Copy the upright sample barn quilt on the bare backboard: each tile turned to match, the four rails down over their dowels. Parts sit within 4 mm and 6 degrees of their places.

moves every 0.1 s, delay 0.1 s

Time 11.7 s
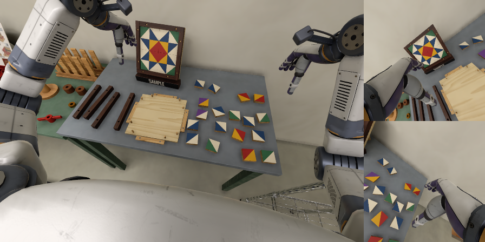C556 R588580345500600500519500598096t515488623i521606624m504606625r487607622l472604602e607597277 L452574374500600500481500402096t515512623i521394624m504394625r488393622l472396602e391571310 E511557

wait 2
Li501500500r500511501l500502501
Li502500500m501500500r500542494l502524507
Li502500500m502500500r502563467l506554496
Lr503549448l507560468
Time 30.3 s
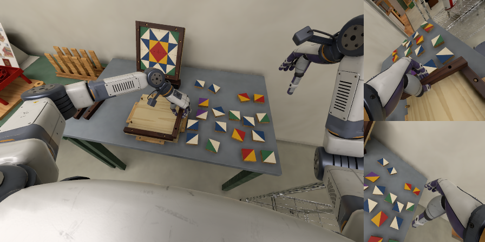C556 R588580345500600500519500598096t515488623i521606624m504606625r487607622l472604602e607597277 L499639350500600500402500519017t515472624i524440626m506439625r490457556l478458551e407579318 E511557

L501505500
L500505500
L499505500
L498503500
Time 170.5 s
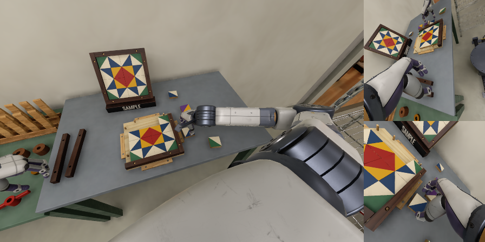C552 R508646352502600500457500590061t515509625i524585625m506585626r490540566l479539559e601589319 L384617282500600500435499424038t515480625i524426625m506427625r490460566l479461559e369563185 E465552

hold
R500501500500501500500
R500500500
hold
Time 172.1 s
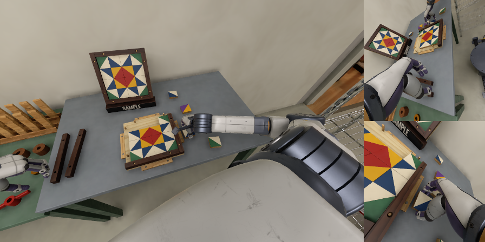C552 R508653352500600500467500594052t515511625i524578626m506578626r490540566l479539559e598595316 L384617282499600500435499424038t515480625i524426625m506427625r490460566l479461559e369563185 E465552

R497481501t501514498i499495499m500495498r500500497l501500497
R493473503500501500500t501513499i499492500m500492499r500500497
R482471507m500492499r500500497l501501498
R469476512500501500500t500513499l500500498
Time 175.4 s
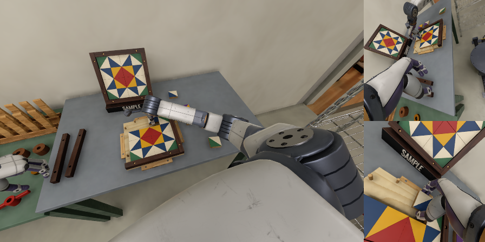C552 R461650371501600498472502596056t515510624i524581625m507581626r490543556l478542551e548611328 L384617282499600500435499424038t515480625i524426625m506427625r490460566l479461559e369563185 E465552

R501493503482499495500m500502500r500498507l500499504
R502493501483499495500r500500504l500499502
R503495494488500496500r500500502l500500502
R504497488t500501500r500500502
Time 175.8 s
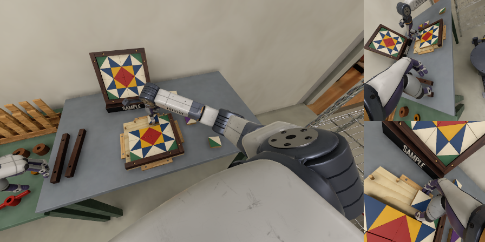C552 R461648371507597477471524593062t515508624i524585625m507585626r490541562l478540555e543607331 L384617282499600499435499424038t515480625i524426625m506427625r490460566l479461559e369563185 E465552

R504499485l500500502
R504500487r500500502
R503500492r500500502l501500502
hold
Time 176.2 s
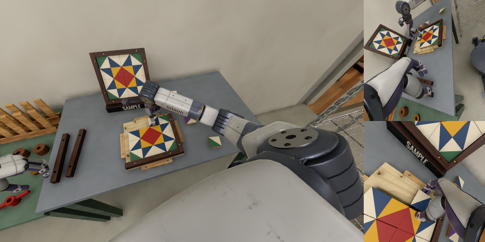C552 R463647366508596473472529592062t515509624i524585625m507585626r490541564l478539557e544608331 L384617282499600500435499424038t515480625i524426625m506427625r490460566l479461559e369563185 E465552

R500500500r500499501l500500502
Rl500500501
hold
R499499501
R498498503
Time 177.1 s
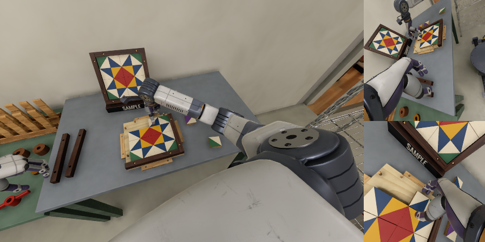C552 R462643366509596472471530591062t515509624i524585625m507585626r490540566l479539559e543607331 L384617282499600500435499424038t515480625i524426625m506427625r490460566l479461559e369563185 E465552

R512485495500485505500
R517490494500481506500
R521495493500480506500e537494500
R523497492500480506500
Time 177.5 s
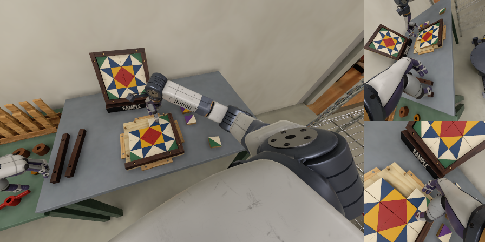C552 R467638365508596474451526583063t515508624i524586625m507586626r490540566l479539559e551605332 L384617282500600500435499424038t515480625i524426625m506427625r490460566l479461559e369563185 E465552

R524498491500480506500
R524499491500480506500
R524500491500480505500
R524500491500480505500
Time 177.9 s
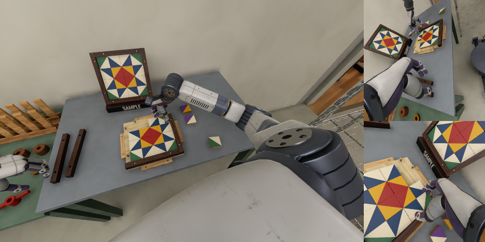C552 R476637361507597477429521567063t515508624i524586625m507586626r490540566l479539559e566603331 L384617282500600500435499424038t515480625i524426625m506427625r490460566l479461559e369563185 E465552

R524500491500480505500
R525500491500480506500
R525500491500480505500
R524500491500480505500
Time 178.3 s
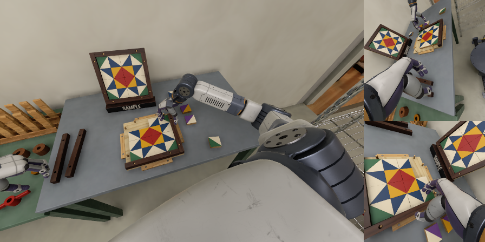C552 R486637358506598480412515545063t515508624i524586625m507586626r490540566l479539559e579599329 L384617282500600500435499424038t515480625i524426625m506427625r490460566l479461559e369563185 E465552

R524500491500479505500
R525500491501479505500
R525500491501480504500
R524500491501480504500
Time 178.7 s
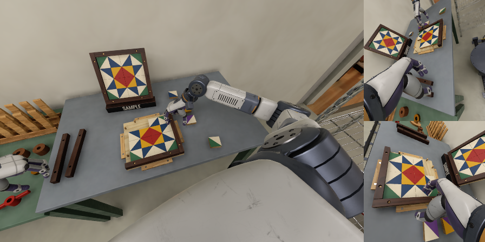C552 R495637354505598482402509519063t515508624i524586625m507586626r490540566l479539559e589593326 L384617282500600500435499424038t515480625i524426625m506427625r490460566l479461559e369563185 E465552

R524500492500480504500
R524501492500479504500
R524500491500479504500
R524500490501479503500
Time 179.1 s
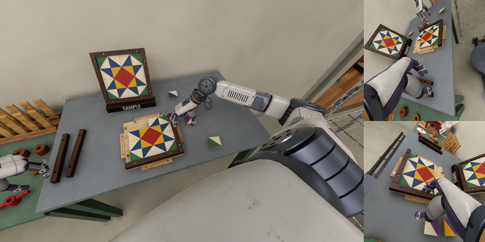C552 R504637351504599485400503492063t515508624i524586625m507586626r490540566l479539559e596588323 L384617282500600500435499424038t515480625i524426625m506427625r490460566l479461559e369563185 E465552

R525500491501480503500
R524501491501479503500
R525501491501479503500
R524500491501479503500
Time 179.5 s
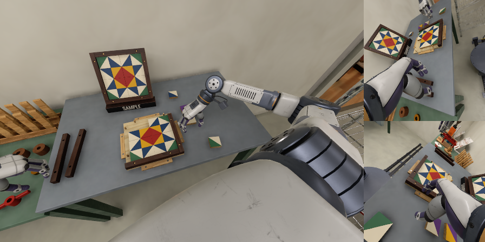C552 R514637347504599488407499464063t515508624i524586625m507586626r490540566l479539559e601583322 L384617282500600500435499424038t515480625i524426625m506427625r490460566l479461559e369563185 E465552

R524500491501480503500
R524500491501479503500
R524500491501479502500
R524500491501479502500
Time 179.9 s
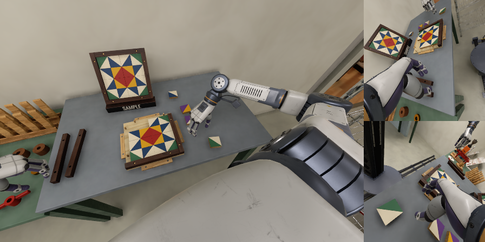C552 R523637344502600490420496440063t515508624i524586625m507586626r490540566l479539559e604579320 L384617282500600500435499424038t515480625i524426625m506427625r490460566l479461559e369563185 E465552

R524500491501479502500
R523501491501479502500
R521503492501480501500
R519506493501480501500
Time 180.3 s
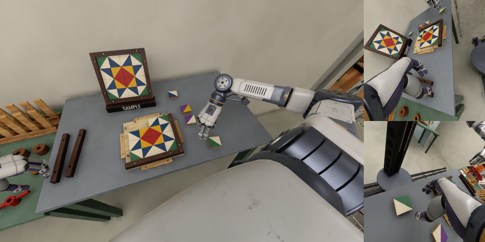C552 R532637340502600493440495420063t515508624i524586625m507586626r490540566l479539559e607575320 L384617282500600500435499424038t515480625i524426625m506427625r490460566l479461559e369563185 E465552

R517509494501479501500
R514510494501479502500
R510511496502479502500
R508512497502479501500
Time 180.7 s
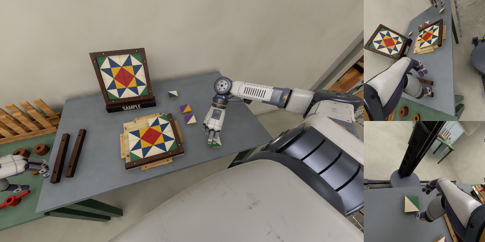C552 R539641338501600495465496407063t515508624i524586625m507586626r490540566l479539559e607575319 L384617282499600500435499424038t515480625i524426625m506427625r490460566l479461559e369563185 E465552

R506512498502479501500
R504511498502479501500
R502509498502479501500
R501508499502480500500
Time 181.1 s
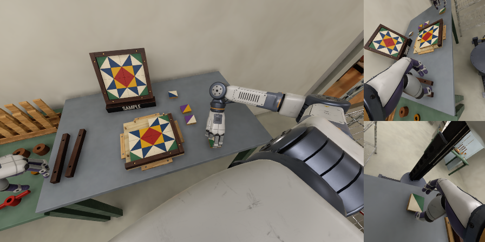C552 R541645337500600498493498400063t515508624i524586625m507586626r490540566l479539559e604580320 L384617282499600500435499424038t515480625i524426625m506427625r490460566l479461559e369563185 E465552

R500505500501484500500
R500503500501491500500
hold
hold
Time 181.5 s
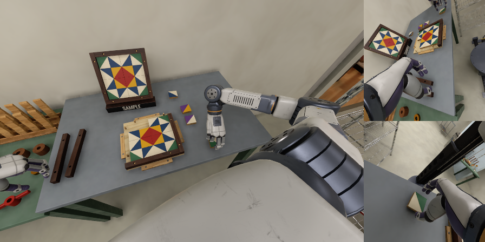C552 R541647337500600500511500401063t515508624i524586625m507586626r490540566l479539559e601584321 L384617282499600500435499424038t515480625i524426625m506427625r490460566l479461559e369563185 E465552

hold
R500505500
R501510500
R501514499
R500513500t500505500i500495500m500495500
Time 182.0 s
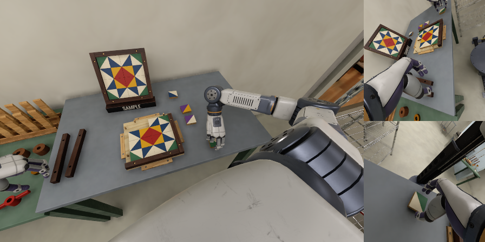C552 R541649337500600500511500401063t515508624i524586625m507586626r490540566l479539559e601584321 L384617282499600500435499424038t515480625i524426625m506427625r490460566l479461559e369563185 E465552

R500511500
R499507500500501500500t500505500i500495500m500495500
R500503500t500504500i500495500m500494500
R500501500t500504500i500495500m500494500
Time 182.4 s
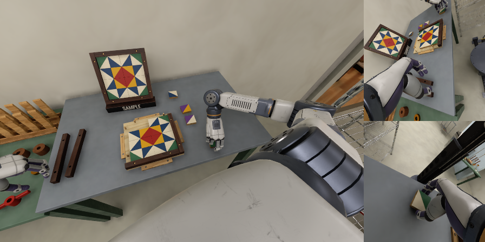C552 R541653337500600500510500401054t515512624i524581625m507581626r490540566l479539559e600586320 L384617282499600500435499424038t515480625i524426625m506427625r490460566l479461559e369563185 E465552

Rt499500500i500499500m500499500
R500499500t500506500i499499500m500498499r500500499
R500493500t500511499i499496500m500496499r500500497l500500498
R499484501t501514498i499494499m499494498l501500497
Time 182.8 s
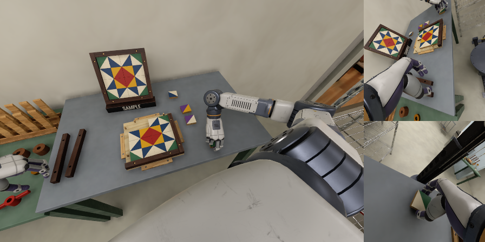C552 R541653337500600500510500400051t515513625i524579626m507579626r490540565l479539559e600586320 L384617282499600500435499424038t515480625i524426625m506427625r490460566l479461559e369563185 E465552

R493474502500506500500r500500497
R485470503500513500500t501514498i500492499m500492498r500500497l501501498
R470474506500517500500r500500497l500500498
R457482510500518500500r500500497l500500498
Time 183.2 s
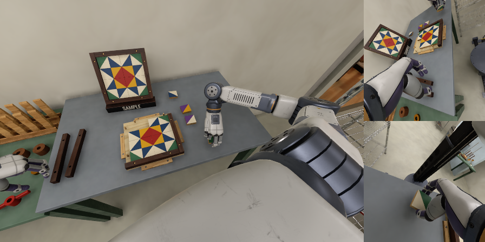C552 R537643338500600500499500400049t515514624i524579625m506579625r491540561l479540556e601584322 L384617282499600500435499424038t515480625i524426625m506427625r490460566l479461559e369563185 E465552

R446491512499519500500r500500497l500500498
R444497512499519500500
R444500512500518500500i499493499r499501498l500501498
R444500512501518500500
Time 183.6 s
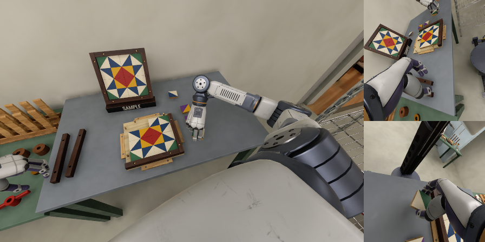C552 R517640342500600499474499403049t515514624i524578625m507579625r491540558l479540553e590593326 L384617282499600499435499424038t515480625i524426625m506427625r490460566l479461559e369563185 E465552

R443500512501519500500
R444500512500519501500r500501499l500501499
R444500513500518501500
R443500513501518501500
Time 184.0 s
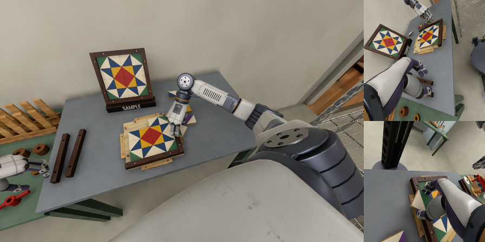C552 R495640347500600499451499413049t515514624i524578625m507579625r490541557l478541552e574601330 L384617282499600499435499424038t515480625i524426625m506427625r490460566l479461559e369563185 E465552

R444500512501518500500r500502499l500500499
R444500512501519500500
R444500512501519500500
R444500512501519501500
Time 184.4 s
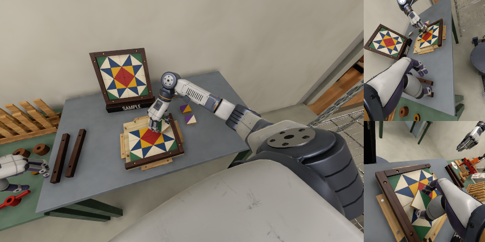C552 R473640352501600499431500428049t515514624i524578625m507579625r490543556l478542551e557604332 L384617282499600499435499424038t515480625i524426625m506427625r490460566l479461559e369563185 E465552

R445500512501519501500
R448500512501519501500
R455502510501518500500
R462504509501518501500
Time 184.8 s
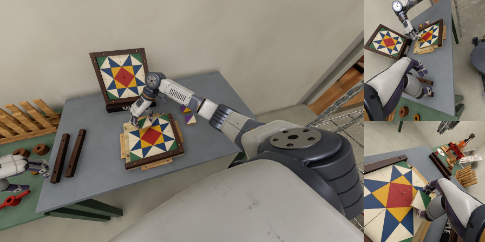C552 R452640357500600499415500447049t515514624i524578625m507579625r490543556l478542551e541605333 L384617282499600499435499424038t515480625i524426625m506427625r490460566l479461559e369563185 E465552

R472507507501519501500
R481508505501518501500
R491506502501512500500
R497503501
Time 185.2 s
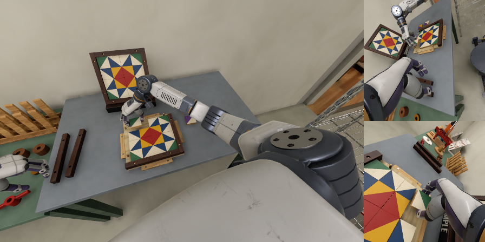C552 R441642359500600499405500469049t515514624i524578625m507579625r490543556l478542551e534606332 L384617282499600500435499424038t515480625i524426625m506427625r490460566l479461559e369563185 E465552

hold
hold
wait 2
R500506501499499501500
R500512502
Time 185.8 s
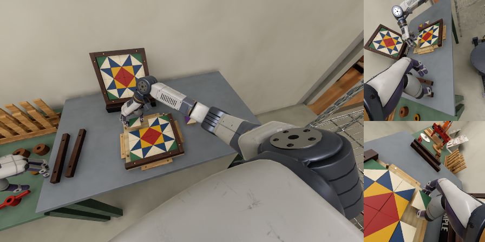C552 R441642359500600500404500471049t515514624i524578625m507579625r490543556l478542551e534606331 L384617282499600500435499424038t515480625i524426625m506427625r490460566l479461559e369563185 E465552

R500516501
R500515500
R500513499
R500509498
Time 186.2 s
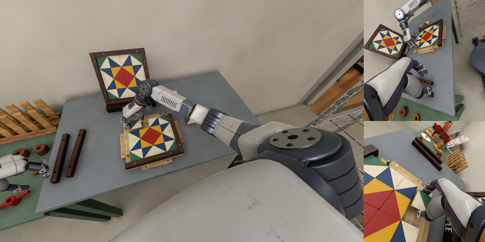C552 R441648360499600499405499470049t515514624i524578625m507579625r490543556l478542551e533607330 L384617282499600500435499424038t515480625i524426625m506427625r490460566l479461559e369563185 E465552

R501505497
R501503497t501510499i500495499m499495499
R500502498t500503500i500498500m500498500
R499502499t500499500i500501500m500501500
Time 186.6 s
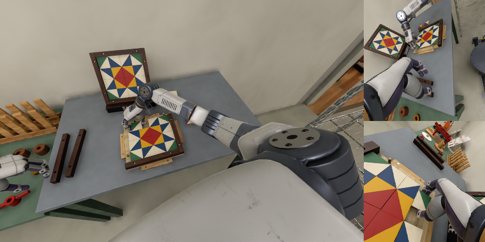C552 R441650359499600499405499470050t515514624i524579625m507579625r490543556l478542551e534608329 L384617282499600500435499424038t515480625i524426625m506427625r490460566l479461559e369563185 E465552

R499501499499500502500t500497500i500503500m500503500
R500499500498500505500t500496500i500505500m500505500
R502496500497500510500t500496500i500505500m500506500r500498504l501498504
R503493500496500514500m500506500r500499504l500499503
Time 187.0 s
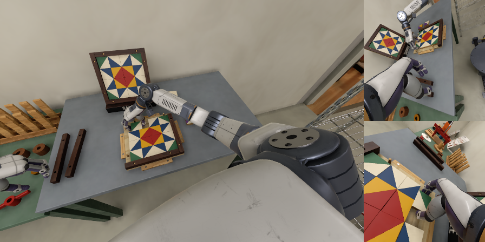C552 R441651359497600498405496470055t515511624i524582625m506581625r490543556l478542551e534609329 L384617282499600500435499424038t515480625i524426625m506427625r490460566l479461559e369563185 E465552

R503493500495500517500t500499500m500502500r500498507l501498506
R501493500495500517500
R494496498497500512500m500499500r500500503l500500503
R488499495r500500502l500500502
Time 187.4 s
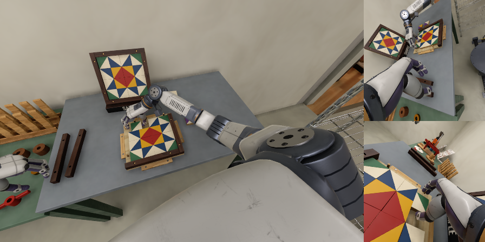C552 R441648358476597492408475471062t515508624i524585625m507586625r490540563l479539557e539613325 L384617282499600500435499424038t515480625i524426625m506427625r490460566l479461559e369563185 E465552

R485500494r500500502
R488500496
R493500498r500500501l500500501
hold
